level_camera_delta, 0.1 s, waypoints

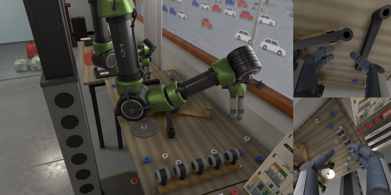R 302 448 652, 11 99 4, -20 6 -98, 40, tips 0 -29 145, 12 28 147, -12 28 146. L -27 621 1353, -1 100 -4, -31 3 95, 40, tips 0 29 145, 12 -28 147, -12 -28 146. Base. Camera 740, -2 50 86, 100 3 0

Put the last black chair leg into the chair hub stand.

R500500500500499500499t500500500i500501500m500500500 L486529590499501497501t500501500i500500500m500500500 B500499500
